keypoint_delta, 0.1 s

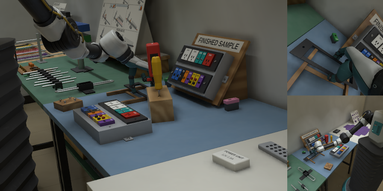R -45 430 1774, 0 100 0, 93 0 37, 62, tips 15 9 125, 24 85 126, 7 85 125, -10 40 64, -21 39 58. Base. Camera 455, -3 25 97, 99 10 0

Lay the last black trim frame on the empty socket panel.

R500500500515500506486500494t501522497i499490499m500490498r500500497l501501497 B500500500
